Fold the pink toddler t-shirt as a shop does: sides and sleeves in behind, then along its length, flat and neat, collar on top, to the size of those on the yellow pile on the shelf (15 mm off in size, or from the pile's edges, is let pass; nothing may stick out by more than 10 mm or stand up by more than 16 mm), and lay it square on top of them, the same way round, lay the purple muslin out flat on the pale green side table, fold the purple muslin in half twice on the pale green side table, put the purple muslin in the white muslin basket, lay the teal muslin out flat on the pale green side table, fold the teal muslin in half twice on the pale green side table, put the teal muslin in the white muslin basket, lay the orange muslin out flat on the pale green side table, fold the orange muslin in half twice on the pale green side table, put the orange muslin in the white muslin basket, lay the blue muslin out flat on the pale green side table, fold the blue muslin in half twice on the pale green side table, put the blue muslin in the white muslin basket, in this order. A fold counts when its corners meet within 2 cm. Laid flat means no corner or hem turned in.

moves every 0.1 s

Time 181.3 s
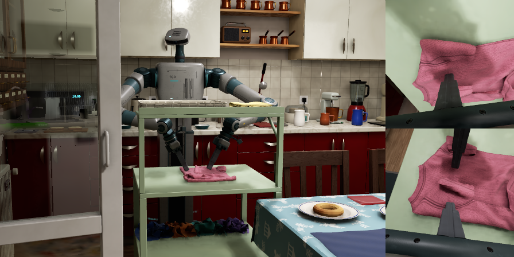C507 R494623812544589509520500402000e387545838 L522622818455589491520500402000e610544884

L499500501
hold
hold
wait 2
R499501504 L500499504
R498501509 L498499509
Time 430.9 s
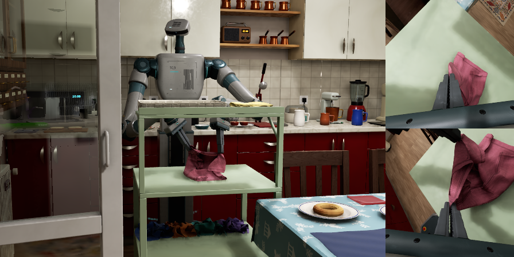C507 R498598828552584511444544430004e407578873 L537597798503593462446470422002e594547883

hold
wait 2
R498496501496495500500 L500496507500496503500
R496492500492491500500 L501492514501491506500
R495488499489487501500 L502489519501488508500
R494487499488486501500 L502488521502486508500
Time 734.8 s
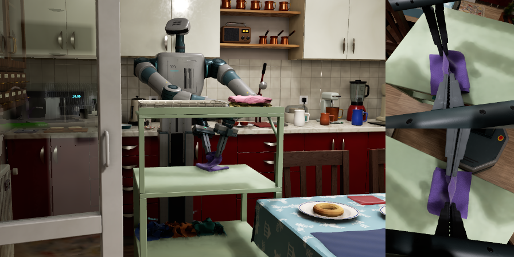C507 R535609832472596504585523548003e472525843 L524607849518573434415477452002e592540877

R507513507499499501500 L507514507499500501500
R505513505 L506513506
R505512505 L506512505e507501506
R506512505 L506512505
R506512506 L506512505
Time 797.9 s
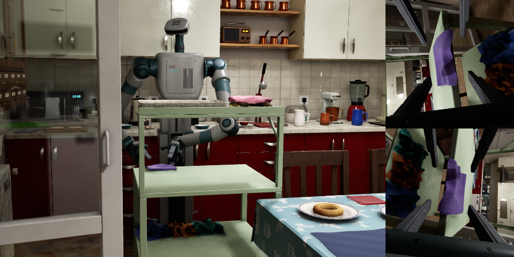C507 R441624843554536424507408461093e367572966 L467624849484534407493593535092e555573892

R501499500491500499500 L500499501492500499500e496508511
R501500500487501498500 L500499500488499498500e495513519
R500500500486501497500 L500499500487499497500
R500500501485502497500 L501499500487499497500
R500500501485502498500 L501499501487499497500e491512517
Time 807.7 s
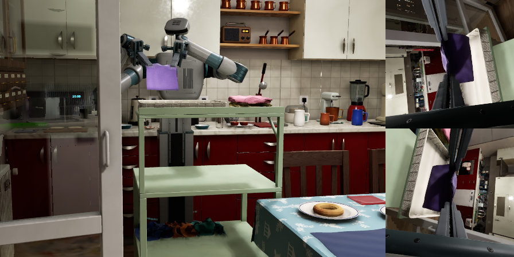C507 R450488767550548428511414450003e378527840 L477489773486548413490586550004e560493848

R510501446497500499500e521499490 L510502446497500500500
R511506443497501499500 L511507443497500500500
R512507442497501499500 L511508443497500500500
R511508446497501500500 L511508446497501500500
R508505462 L509505462
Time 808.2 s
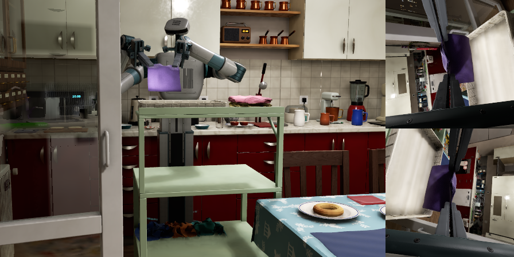C507 R454490744551545427510412453003e386525836 L480491750487546412490588547004e557493848

hold
hold
hold
hold
hold
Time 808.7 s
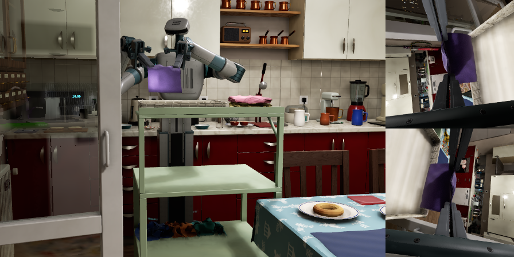C507 R455490739550544426510412454003e388524835 L481491745486544411491588546004e557493848

hold
hold
hold
hold
hold
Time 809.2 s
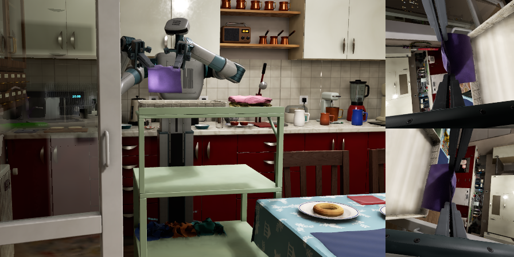C507 R455491739550544426510412454003e388524835 L481492744486544411491588546004e557493848

hold
hold
L501499502
hold
hold
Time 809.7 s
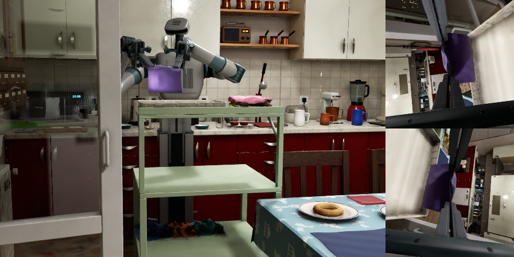C507 R455491739550544426510412454003e388524835 L481492744486544411491588546004e557493848

hold
hold
R502505495 L502505495
R503512488 L503511489
R504518482e510508500 L504517483500499500500
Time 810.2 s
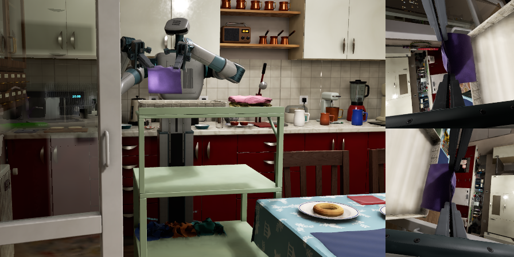C507 R455492738550544426510412454003e388524835 L482493743486545412490588546004e556494848

R504520479e512509500 L504518481
R504520480 L504519480
R504519480 L505519481
R505519481 L505519481
R505519481 L505518481
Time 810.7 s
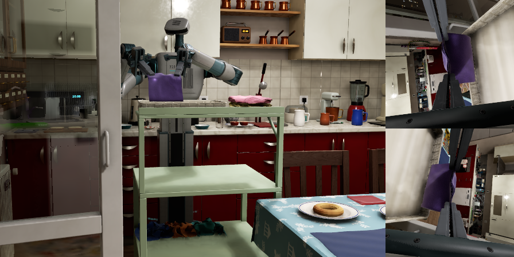C507 R456501729551544426510412454003e392527835 L483501734487545412490588546004e553497848

R504519480 L505518481
R504519481 L505518482
R502519489501500500500 L503518489502500500500
R502517497503500500500 L502517497503500501500
R500517504505500501500 L500516504505500501500
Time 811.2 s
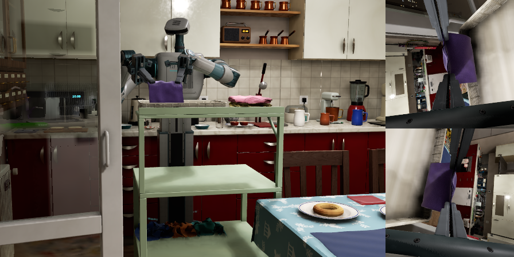C507 R457509722551545426510412453003e394528835 L484509728487546412490588547004e550499847

R500516507506500501500 L500516508506500501500
R499516510506500502500e503504501 L499516511506500501500
R499516513506500501500 L498517513506500501500
R498516515505500501500 L498517515505500502500
R498516515505500501500 L498516515505500502500e502506501
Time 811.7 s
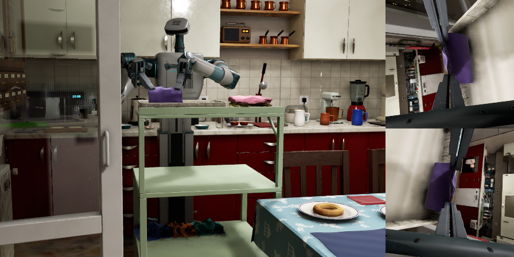C507 R457516725550551430511416446003e394530836 L483516731486552416489584554004e550502848

R498516515505500502500 L498516516506500501500e502505502
R498516516506500502500 L498516516506500501500e501504501
R498516517506500502500 L498516517506500501500
R497515518506500501500 L498515518505500501500
R497513518505500501500 L498513518505500501500
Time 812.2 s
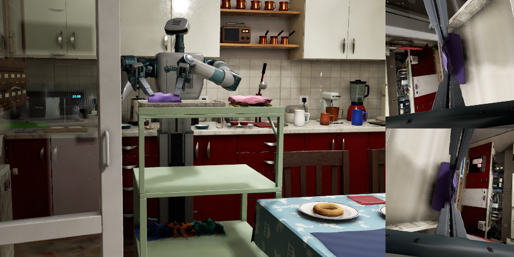C507 R455523731549557434513421440003e391533838 L482523737485558420487579560004e552505848

R497513519505500501500 L498513519505500501500
R498513519505500501500 L497513519506500501500
R498513519505500501500 L497513520505500501500
R498512519505500501500 L497513520505500501500
R497512520504500501500 L497512520504500501500
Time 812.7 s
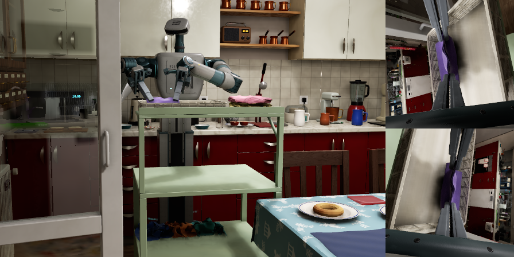C507 R454529738548562438513425435003e388536840 L481529744484563424486575565004e554508849

R497512520504500501500 L497512520504500501500
R497511519 L497510519
R498507514 L499508515
L500504509501500500500
R500500504501499500500
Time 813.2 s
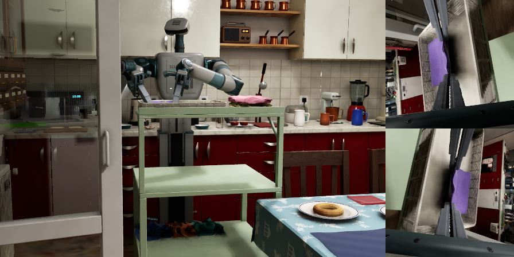C507 R453533744547565440514427433003e385539843 L480533750484566426486572568004e555511850

Re505500498 L500499502
hold
hold
hold
R501498505 L501498505
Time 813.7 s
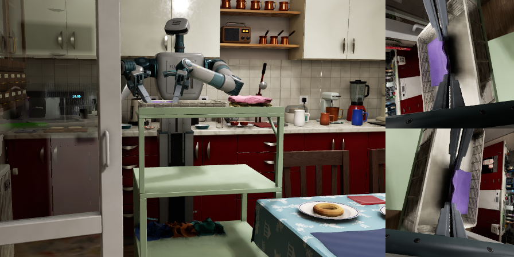C507 R453533744548565441514428432003e385539843 L479533750484566427486572568004e555511850

R500498508 L500498508
R500499508
R500499506
L500499503
hold
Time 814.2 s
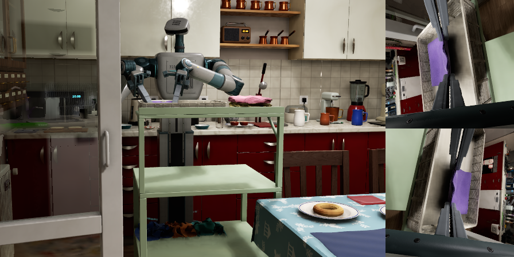C507 R452533746548565441514428432003e384540844 L479533752484566427486572568004e556511850

hold
R501497501500501500512 L501497501500500500511
R501496500 L501496500
hold
R501497500
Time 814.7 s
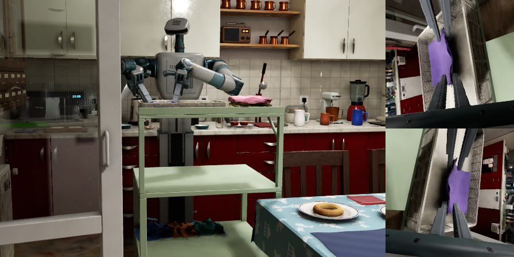C507 R452532746547565441514428432015e384539844 L479532752484566427486572568015e555511850

hold
hold
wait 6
R499495507 L502495507
R497491511500500501500 L502491511501500501500
R495488515501499501500 L502488515501501501500
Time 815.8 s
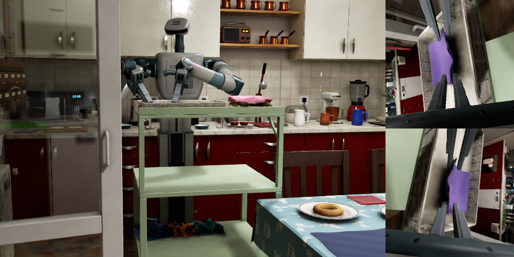C507 R452532747547565441514428432015e384539844 L479532753484566427486572568015e556511850

R495486517 L501486517502501501500
R495484517502500501500 L501484518
R495481517503500501500 L502481518503500501500
R494479516503500501500 L502479518
R494477516503500501500e499488494 L502478518503500501500
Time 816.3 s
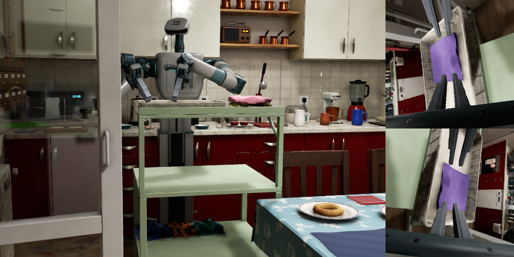C507 R449525753547567443515430430015e381536843 L480525759483568429485570570015e559508850

R494478517503500501500 L501478518503500501500
R495478516503500501500 L501478517504500500500
R496479513504500501500 L502479514504500500500
R497480508505500501500 L502480509505500501500
R498481505506500501500 L502481506506500501500
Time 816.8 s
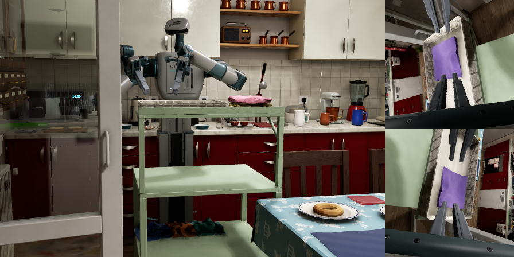C507 R447517758546571446516434427015e380530841 L480517765482571432485566574015e559503849

R499481504506500501500 L502481504506500502500
R499481504506500501500 L502481505506500501500
R498482504506500502500e503476489 L503482505506500501500
R499486503e501481492 L502486504
R499491503 L502492503
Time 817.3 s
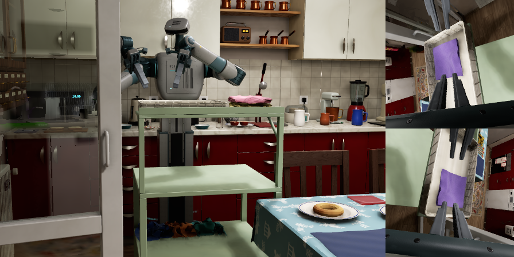C507 R446510759544576452517440422015e381522837 L480510766481576438484559579015e557497848

R501496502501500500500
hold
hold
R501499502
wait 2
R500499503
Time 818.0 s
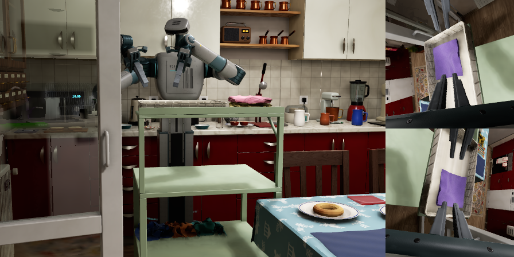C507 R446510759544576453517441421015e381521836 L480510766481577439484559579015e557496848

hold
hold
hold
R499500509501501498511e492499503 L505501511498506496515
R497502515503503496500e483500508 L509503520497512492500
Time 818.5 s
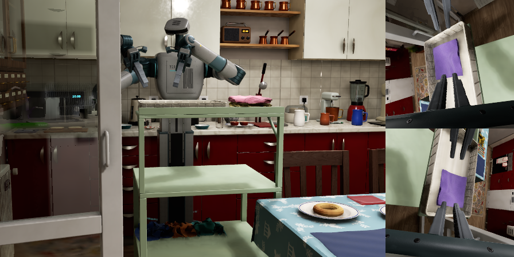C507 R446510759545576453516441421026e380521837 L480510766481577439485559579023e558496848

R495503521504504495500e479503511 L513505528495517488500
R496503524504504494500 L514505531495519486500
R495504525504504494500 L514506531495519486500
R495505524505504494500 L514507531495519486500
R494505523505505494500 L514507530495519486500
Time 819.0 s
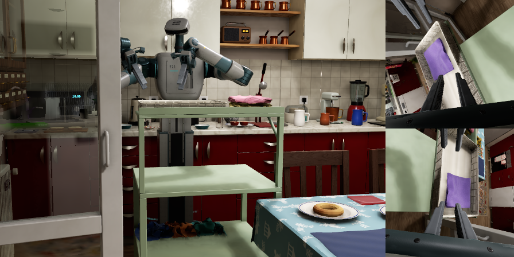C507 R443512768548575454507444417026e372523842 L486512777480576438516565574030e569498851

R495505523505505494500 L514507530495519486500
R495504524505505494500 L514506531495519486500
R495504524505505494500 L514506531495519486500
R494504524505504494500 L514506531495519486500
R495505523504504494500e492515513 L514508530496519485500
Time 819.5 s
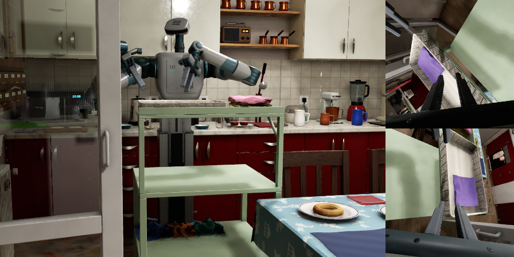C507 R441514777551573455496450413026e367528847 L491515789478575438547564561030e580497855

R496510520504505493500 L514512528496519485500
R498514517505505493500 L514518525495519485500
R499518515505505493500 L514523523495519486500
R500519514505505493500 L514525522495519486500
R500519513505505493500 L515526522495519486500
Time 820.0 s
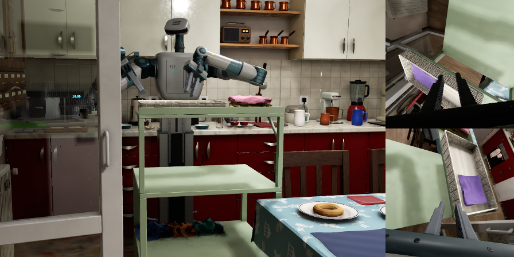C507 R440520783555571456485456411026e364536853 L496523799477575438573555541030e590498860

R500519513505505493500 L515526522495519486500
R500519513505505493500 L514526523495519486500
R500520514505506494500 L514526522495519486500
R501520514505506494500e500522518 L514526522495519486500
R501520514505506493500 L514526522495519486500
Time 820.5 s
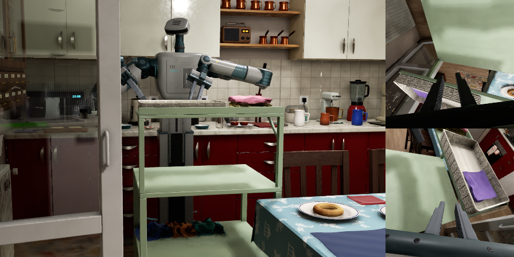C507 R439528788558569457475465410026e361543861 L502533807476575439590541515030e599501866

R500519514505505493500 L514526522495519486500
R500519513505505493500 L514526522495519486500
R499519513505505493500 L513526522495519486500
R500520514505505493500 L514526522495519486500
R500520514505505493500 L514526522495519486500
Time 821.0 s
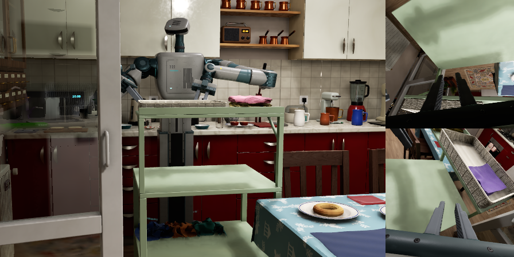C507 R439536793562566457465474410026e361552870 L507544815475576440597522487030e606502872

R500520514505505494500 L514526522495519486500
R500519513505505494500 L514526522495519486500
R500519513505505493500 L514527523495518486500
R503520513504503492500e506523525 L516532527
R505521514502501491500e508525527 L517538533498504495500
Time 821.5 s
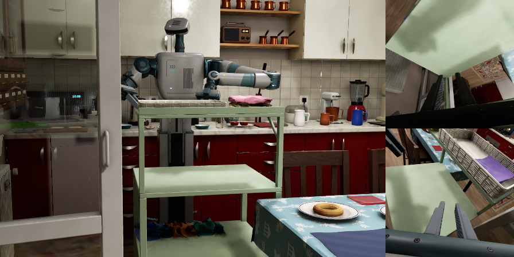C507 R439545798565562457457484411026e360560880 L512555824474576441593502463030e613505878

R507522514501499491500 L518543537499498498500
R508522514500498490500 L518545539499495500500
R509522513500498490500 L519545539499495500500
R508522513500498490500 L518545540499495500500
R508523513501498490500 L519545540499495500500
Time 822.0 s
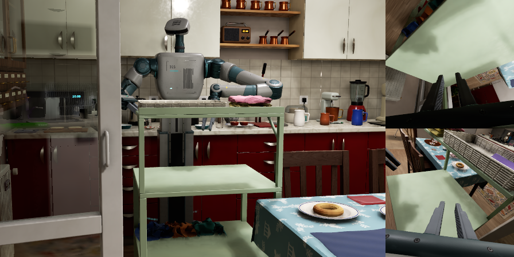C507 R442554803574553459457491410026e364569892 L520573839478576438594500467030e619519889

R508522513501497490500 L518546540499495500500
R508522513500497490500 L519546539499494501500
R509522514500497490500 L518546539499494501500
R508523514500498490500 L519546540499494500500
R508522513500498490500 L518545539499495500500
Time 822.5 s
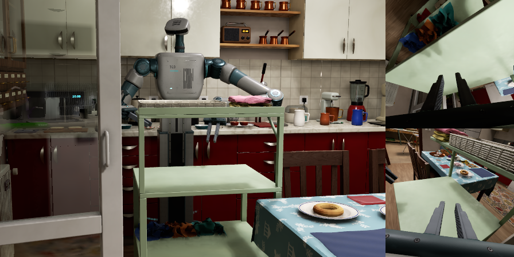C507 R445563808582542462460497409026e368577904 L527592854482575436597501474030e623534906

R510520513499498491500e519516524 L516547535498494500500
R511518512498497491500 L514548530497492500500
R513516512498496491500 L512549526496491501500
R513515511497496491500 L511550524495490501500e491530531
R513515511497496492500 L511549523495490501500
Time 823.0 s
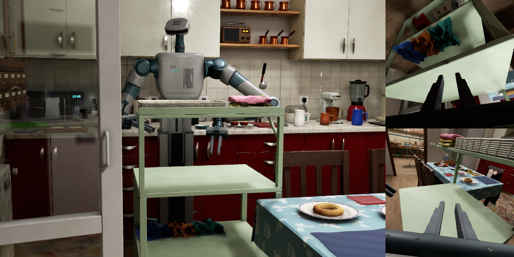C507 R450571813589530466464500407026e375582913 L533612866489572432599500485030e623546922

R513515512497496492500 L510549523495490500500
R513514512497496491500 L510549524495490500500
R513513512497497491500 L510550523495490500500
R509509508497498494500 L506551516495491500500
R505505505 L501552508495493500500
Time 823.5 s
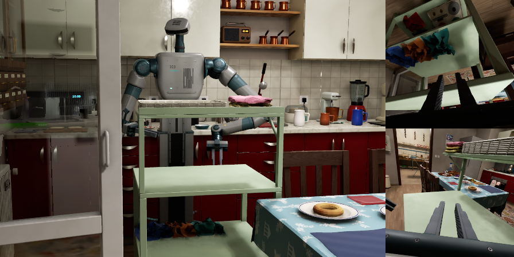C507 R455577817593518469468500405026e382586919 L537632874499567426600500499030e617558933

L497553501494495500500e473528505
L496553498494496500500
L495553498494496500500
L495550498495496500500
L496536500496497500500
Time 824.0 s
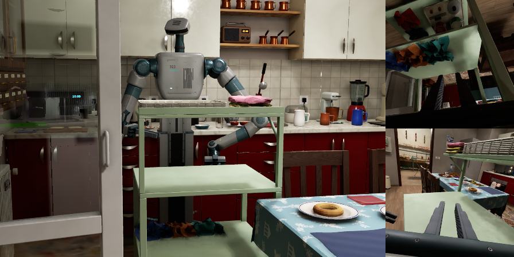C507 R455578817593518469469500405026e383586920 L536654874504560420600501505030e605569935

hold
hold
hold
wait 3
R500499500 L500500500
R499499500 L500500499
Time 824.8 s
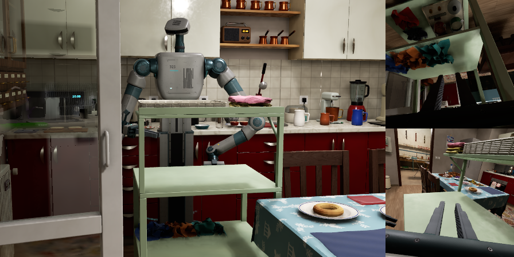C507 R455578817593518469469500405026e383586920 L535659874505559419600501506030e602572936

hold
hold
hold
hold
L500505499501496506510
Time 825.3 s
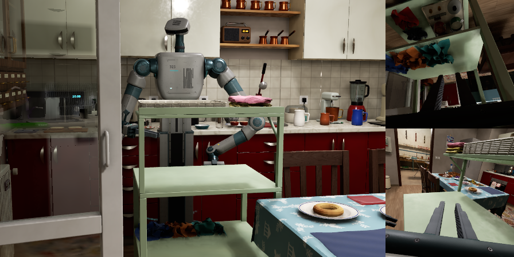C507 R455578817593518469469500405026e383586920 L535659873505559419600501507030e601572936

L501511498501492513500
L502516497501489518500
L502518497501488520500e498503504
L502518497501487521500e498503504
L502518496501487521500
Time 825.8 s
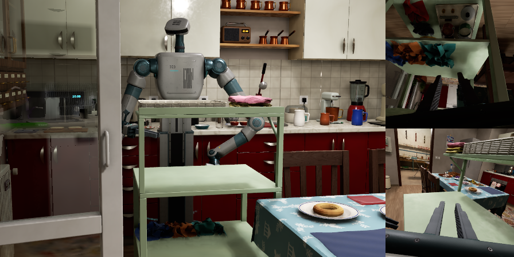C507 R455578817593518469469500405026e383586920 L536666872502561421594525522040e601573938

L502518496501487522500
L502518496501488521500
L502518497502488521500
L502517496502488521500
L502517497502487521500
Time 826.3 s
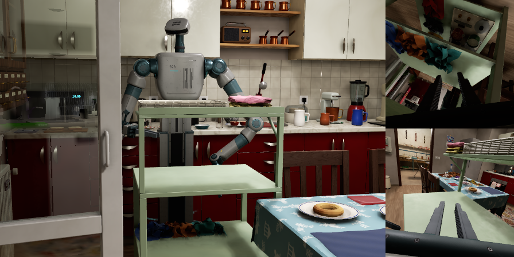C507 R455578817593518469469500405026e383586920 L537673870497562422578550538040e599575940

L503518497501487521500
L502518497501487521500
L503518496501487521500e493505503
L503518496502488521500
L503518496502488521500
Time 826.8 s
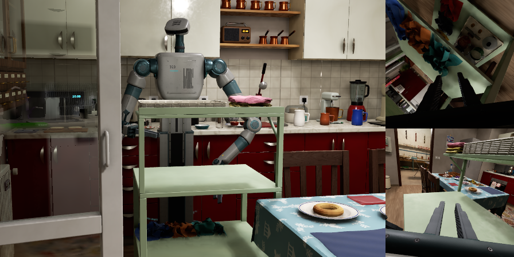C507 R455578817593518469469500405026e383586920 L538681868493562422552569551040e596577943

L502518496501488521500
L502518497501487521500
R500499501 L502518497501487521500
L503518497502487521500
L502518496502487521500
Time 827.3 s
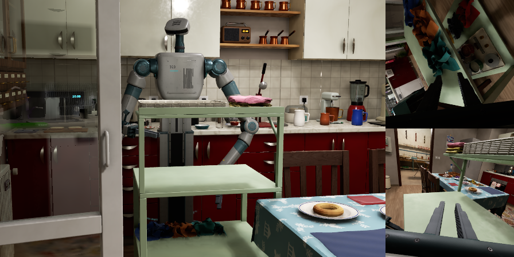C507 R455578817593518469469500405026e383586920 L539688866488561422520579558040e592580945

L502518497502487521500
L502518497501487521500
L502517497501488520500
L501512498501491514500
L501506498501495508500
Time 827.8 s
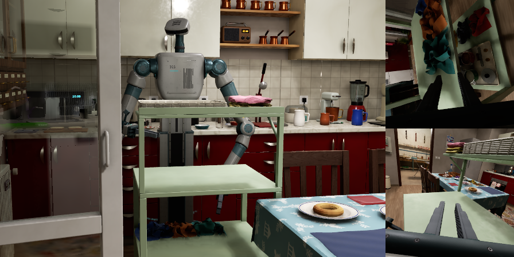C507 R455578817593518469469500405026e383586920 L539695865485559420490579560040e585583945

hold
L501500500
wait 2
R500502501 L501501501
R500508501e502509498 L500508501e501508497
R500517501e502518498 L500517501e500517497
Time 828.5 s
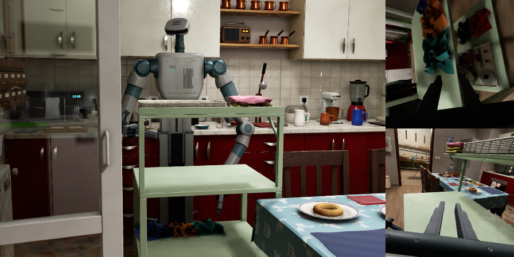C507 R455578817593518469469500405026e383587920 L539696865485559421488579561040e585584944

R500525501e502526499 L500526500e499525497
R500529500e501528499 L500529500e498528498
R500527501e500528499 L500527500e500528499
R500520501e499524498 L500520501e503523501
L500511501
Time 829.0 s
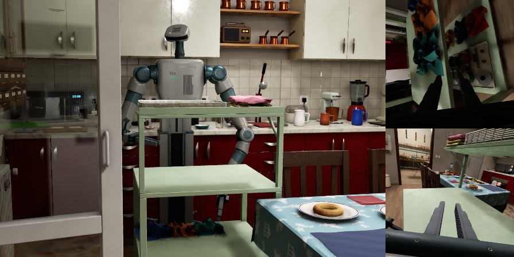C507 R455589817593518469469500405026e383598920 L539707864485559421488579561040e585594944

hold
R500500501
hold
hold
L496505497496503502526
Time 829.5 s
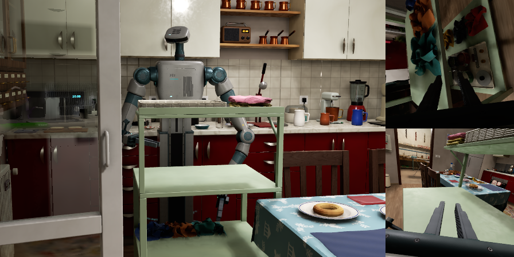C507 R455590817593518469469500405026e383599919 L539708864485559421488579561045e585596944

L492509494493505503500
L490509488493506503500
L491506483
L495503478
L496502476
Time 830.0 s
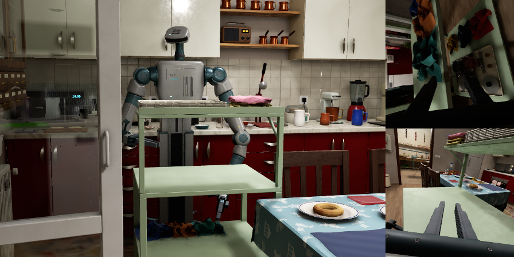C507 R455590817593518469469500405026e383599919 L536711858479553418489582556066e578598938

L496502476
L497502477
L498505483
L498508491
L500508497
